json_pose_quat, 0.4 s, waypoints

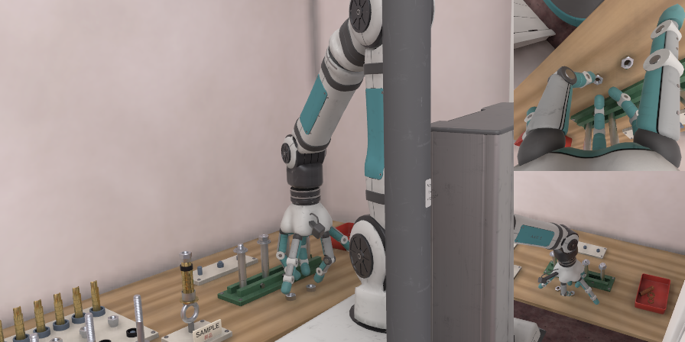R 347 -155 858, 0 0 -100, 100 -7 0, 32, tips 0 -24 147, 105 -34 136, 14 20 147, -14 20 147, -112 -36 129. Camera -417 850 1337, 65 -73 -20, -76 -65 -5
{"arm": {"position": [0.347, -0.155, 0.858], "rotation": [0.000, -0.732, -0.681, 0.001], "gripper": 0.032, "thumb": [0.000, -0.024, 0.147], "index": [0.105, -0.034, 0.136], "middle": [0.014, 0.020, 0.147], "ring": [-0.014, 0.020, 0.147], "little": [-0.112, -0.036, 0.129]}}

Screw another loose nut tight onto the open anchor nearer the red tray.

{"arm": {"position": [0.343, -0.157, 0.835], "index": [0.110, -0.036, 0.131], "middle": [0.014, 0.019, 0.147]}}
